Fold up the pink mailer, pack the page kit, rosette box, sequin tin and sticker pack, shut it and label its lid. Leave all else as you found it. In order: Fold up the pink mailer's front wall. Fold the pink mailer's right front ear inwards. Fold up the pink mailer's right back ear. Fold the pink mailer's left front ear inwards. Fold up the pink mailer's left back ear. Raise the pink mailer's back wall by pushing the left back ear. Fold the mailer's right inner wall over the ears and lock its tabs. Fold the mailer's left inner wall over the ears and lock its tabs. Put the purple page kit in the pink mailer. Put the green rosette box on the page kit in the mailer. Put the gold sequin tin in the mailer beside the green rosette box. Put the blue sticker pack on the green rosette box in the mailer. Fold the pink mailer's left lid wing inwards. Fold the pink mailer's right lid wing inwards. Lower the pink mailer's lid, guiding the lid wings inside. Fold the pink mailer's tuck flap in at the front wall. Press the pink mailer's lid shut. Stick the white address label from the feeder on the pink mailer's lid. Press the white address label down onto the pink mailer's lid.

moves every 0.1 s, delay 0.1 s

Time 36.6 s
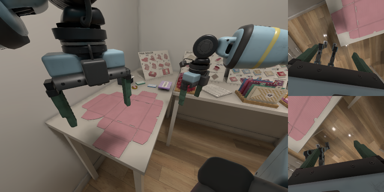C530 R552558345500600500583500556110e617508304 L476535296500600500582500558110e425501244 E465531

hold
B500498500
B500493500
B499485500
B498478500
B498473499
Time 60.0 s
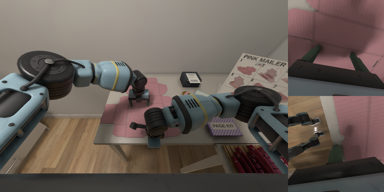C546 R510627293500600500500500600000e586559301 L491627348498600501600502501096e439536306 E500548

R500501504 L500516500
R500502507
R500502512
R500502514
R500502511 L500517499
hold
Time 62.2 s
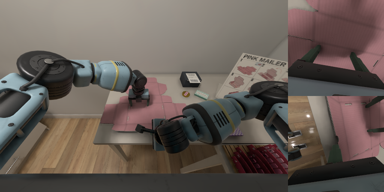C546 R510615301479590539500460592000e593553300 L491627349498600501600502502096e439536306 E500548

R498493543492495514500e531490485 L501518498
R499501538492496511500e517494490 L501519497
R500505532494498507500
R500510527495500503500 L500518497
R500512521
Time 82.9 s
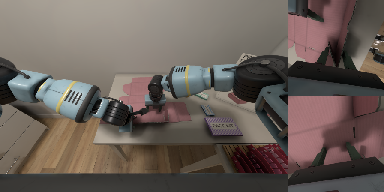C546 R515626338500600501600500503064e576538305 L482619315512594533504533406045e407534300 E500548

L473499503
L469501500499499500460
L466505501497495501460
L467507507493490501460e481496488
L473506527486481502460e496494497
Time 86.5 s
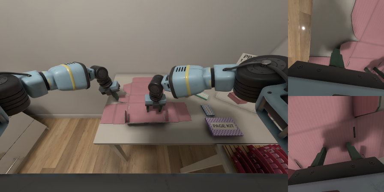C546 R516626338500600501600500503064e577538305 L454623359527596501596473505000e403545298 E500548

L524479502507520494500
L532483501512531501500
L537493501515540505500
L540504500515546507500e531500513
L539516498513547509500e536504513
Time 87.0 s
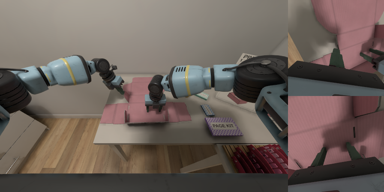C546 R516626339500600501600500503064e577538305 L467612361533594503584472454000e404543299 E500548

L532527497512547508500e533512510
L524536496512547506500e527519507
L515537497512546505500
L513522502512543502500
L507514501507526501500
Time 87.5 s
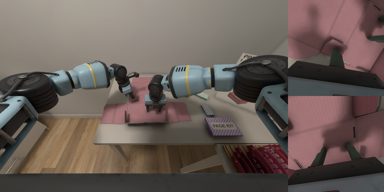C547 R516626338500600501600500503064e577538305 L481623360526597501520495402000e419549303 E500548

L502506501503509500500
hold
hold
L500502502
hold
L500503503
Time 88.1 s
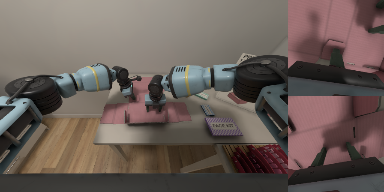C546 R515626338500600501600500503064e576538305 L482625360526597501504500400000e420551303 E500548

L499504504
hold
hold
hold
L499497504500501501540
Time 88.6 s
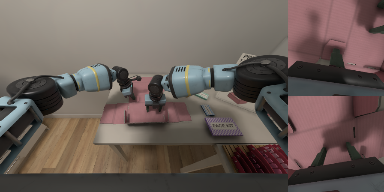C546 R515626338500600501600500503064e576538305 L482625361526597501504500400000e421552303 E500548

L497491505500501502540
L494487503499501504540
L489487501499500505540
L485490501499500506540
L483495501500500506540e495488500
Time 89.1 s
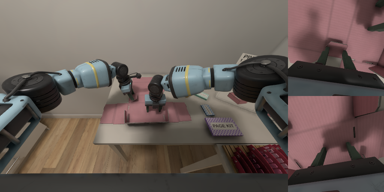C547 R515626338500600501600500503064e576538305 L479620361521598500503500400049e420548304 E500548

L485505498503500508540
L489512497506500508531
L495512497505500505500
hold
hold
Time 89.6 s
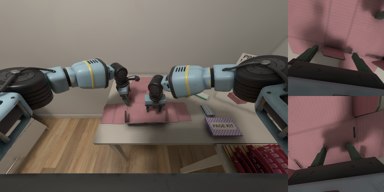C546 R515626338500600501600500503064e576538305 L473622360509599507503506400109e417544303 E500548

hold
hold
L500500495
L501498488499500501500
L500489486496500500500
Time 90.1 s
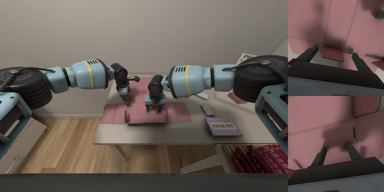C547 R515626338500600501600500503064e576538305 L473621358509599507503507400109e416544303 E500548

L501481486492500500500
L501480483490500500500
L501483478489500500500e498489500
L500487475488500500500
L501491473488501500500
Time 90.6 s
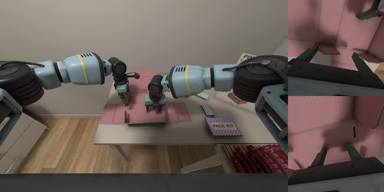C547 R515626338500600500600500503063e576538305 L473612350509600497504496400110e413539302 E500548

L501497472490501500500
L501502472491500500500
L501508474493500500500
L500513477496500500500
L499518483502500500500e491501497
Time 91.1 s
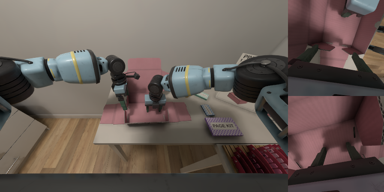C546 R515626338500600501600500503063e576538305 L474606338509599486504486401109e409536301 E500548

L499522489506500501500
L499519495503500501500
L499518497
hold
hold
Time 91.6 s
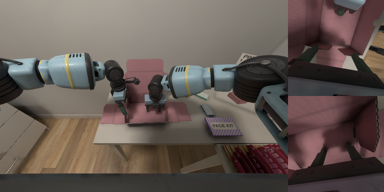C546 R515626339500600501600500503063e576538305 L474608334509599495504494400109e405534299 E500548

hold
L499518500500500500492
L499520502
L499521503501500501476
L499521503503500501500
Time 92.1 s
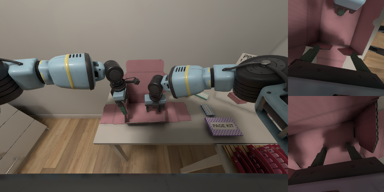C546 R515626339500600501600500503063e576538305 L474608334510599494504494400100e405534299 E500548

L499520502504500501486
L499522502505500501500
L499519501505501501494
hold
L499518499500500500500
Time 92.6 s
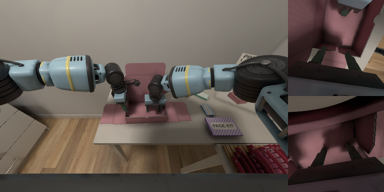C546 R515626338500600501600500503063e576538305 L474610336508600503504503400062e405534299 E500548

hold
hold
R500490498499500500460
R502464496499500500460e509476497 L498519498
R508443498500500501460e518464493 L498520498
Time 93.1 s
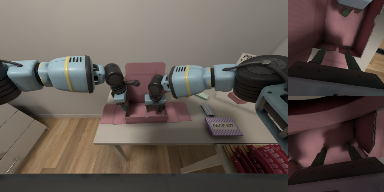C547 R516624337501600500600499503058e577537305 L474610336509599505504505400061e404534298 E500548

R519443496499500501460e526465489
R537461498499500500471
R552480501
R561498503e548500481
R561507505e544503480
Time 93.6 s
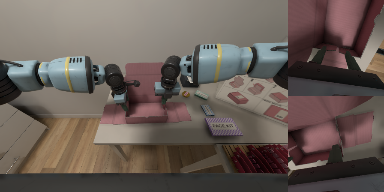C546 R530602336500600500600500503000e593523298 L474611336509599505504505400061e404534299 E500548

R559519507e539509480
R556527509e532515483
R555532509e527518485
R551534509e521516487
R537536507
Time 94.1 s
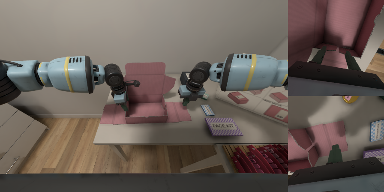C546 R562611339500600500600500503000e613528288 L474610336509599506504505400061e404534298 E500548

R522535506500500500500
R509524503 L498521497
R503508502
hold
hold
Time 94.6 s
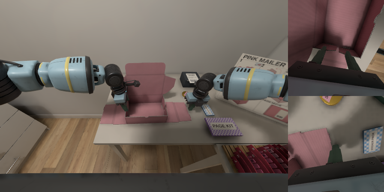C547 R573625340500600500600500504000e616536287 L474611336509599506504505400061e404534299 E500548

R500507503
R500512504
R498510503
R494504502
R491503501
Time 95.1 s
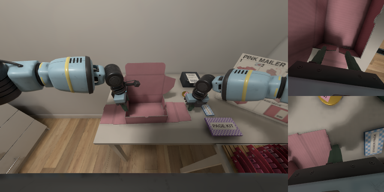C546 R574627341500600500600500503000e616537287 L474611336509599506504505400061e404534299 E500548

R489503501
hold
hold
R493503501
hold
R492500501500499502500
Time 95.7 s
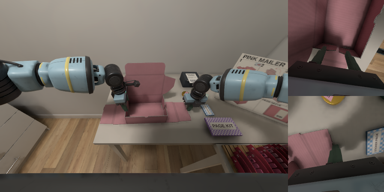C546 R572627341502600500600498503000e614537288 L474611336509599506503505400061e404534299 E500548

R492496501500498502500
R491491501500498503500
R491486501500499504500
R490483501500499506500e504490496 L498520497
R489481501500499507500e505490495
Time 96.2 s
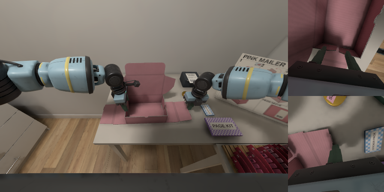C547 R571623341499600500600501504000e615536287 L474611336509599506503505400061e404534299 E500548

R488482501500500508500e506496495
R487484501499500508500
R485487501499500507500
R482490501500500506500
R481495501500500507500
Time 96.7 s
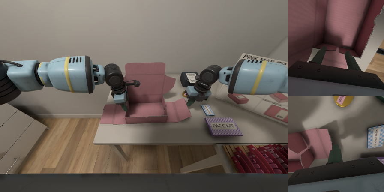C547 R566613341488599499599512504000e618532285 L474610336509599506503505400061e404534298 E500548

R480502501500499508500
R482512500499499509500
R484519500499500510500
R489524501499500511500
R492519501499500512510
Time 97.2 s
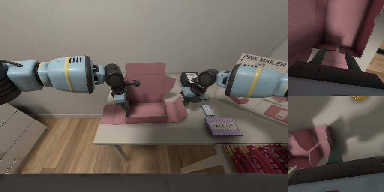C547 R558617340473596499596527505000e618537285 L474610336509599505503505400061e404534299 E500548

R491508501499500515509
R485497500498500518522e509512491 L498521498
R484489501499500519500e508510492
R486484502499500520536
R483489501499500520500 L497520497
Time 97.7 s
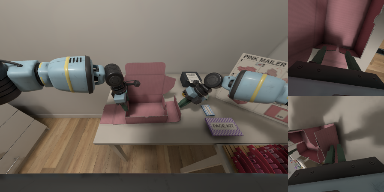C546 R553614340445584498584555504010e623544281 L474610336509599506503505400061e404534299 E500548

R482493501499500518500
R488497501500500510500
R495500502500500503500
hold
hold
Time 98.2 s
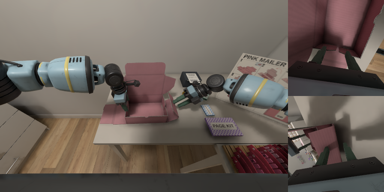C547 R547611340429571497571571504046e624550279 L474610336509599505503505400061e404534299 E500548

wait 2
R490502500499501503506
R480502499499501505500
R475501499500501499500
R475499499501500491503e489484513
R476498500502500485500e484475518
